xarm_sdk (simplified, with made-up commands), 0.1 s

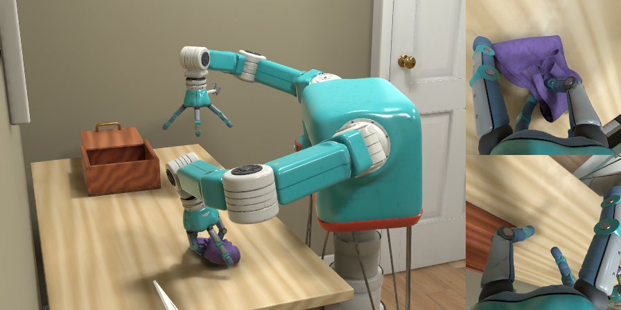R 440 -252 190, 0 0 -100, -9 100 0, 41, tips 0 -27 123, 96 0 108, 0 27 123, -96 0 108. L 377 219 25, -24 -13 -96, -82 -50 27, 7, tips 0 11 121, 89 0 114, 0 -9 121, -90 0 114. Base. Camera 281 1579 680, 3 -95 -30, -100 -2 -2
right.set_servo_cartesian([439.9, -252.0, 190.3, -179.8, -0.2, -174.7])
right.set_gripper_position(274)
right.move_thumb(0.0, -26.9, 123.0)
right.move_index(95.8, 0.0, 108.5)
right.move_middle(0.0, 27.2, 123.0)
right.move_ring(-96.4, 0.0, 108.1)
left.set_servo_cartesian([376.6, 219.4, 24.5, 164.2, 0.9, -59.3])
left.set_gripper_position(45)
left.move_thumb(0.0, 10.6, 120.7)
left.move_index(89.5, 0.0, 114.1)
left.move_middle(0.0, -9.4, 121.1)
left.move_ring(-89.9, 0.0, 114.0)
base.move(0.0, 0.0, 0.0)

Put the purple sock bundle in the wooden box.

right.set_servo_cartesian([439.6, -252.1, 190.5, -179.8, -0.2, -174.7])
right.set_gripper_position(273)
right.move_thumb(0.0, -27.5, 122.9)
right.move_index(95.9, 0.0, 108.4)
right.move_middle(0.0, 27.6, 122.9)
right.move_ring(-96.5, 0.0, 108.1)
left.set_servo_cartesian([373.0, 213.1, 52.0, 167.5, 1.7, -51.9])
left.set_gripper_position(0)
left.move_thumb(0.0, -18.0, 96.1)
left.move_index(84.2, 0.0, 117.9)
left.move_middle(0.0, 29.1, 78.8)
left.move_ring(-84.8, 0.0, 117.5)
